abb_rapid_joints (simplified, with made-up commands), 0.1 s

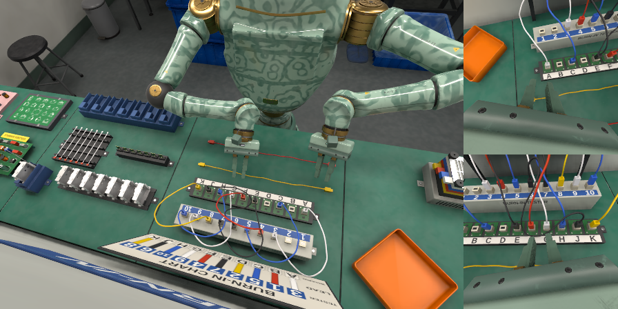R joints 72 24 -97 118 51 -110 122, 476 -47 84, 73 3 -68, 16 -98 12, 21. L joints 105 55 -119 137 61 -85 99, 450 213 140, 62 -1 -78, -31 -92 -23, 21. Torso joints 344. Base. Camera 812 88 818, -47 -21 -86, -26 96 -9
T_ROB_R: MoveAbsJ [72.5,23.7,-97.2,117.8,51.2,-109.6,121.6], v10, fine, tool0;
T_ROB_R: g_MoveTo 20.6;
T_ROB_L: MoveAbsJ [104.7,54.6,-118.8,137.3,60.6,-84.8,98.8], v10, fine, tool0;
T_ROB_L: g_MoveTo 20.6;
Set_torso [344.1];
Set_base [0.0,0.0,0.0];

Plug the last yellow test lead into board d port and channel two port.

T_ROB_R: MoveAbsJ [78.5,27.3,-96.4,120.5,65.8,-107.8,106.8], v300, fine, tool0;
T_ROB_R: g_MoveTo 25.6;
T_ROB_L: MoveAbsJ [109.3,52.8,-120.3,133.8,73.1,-83.0,82.1], v200, fine, tool0;
T_ROB_L: g_MoveTo 25.6;
Set_base [-0.1,0.0,0.0];
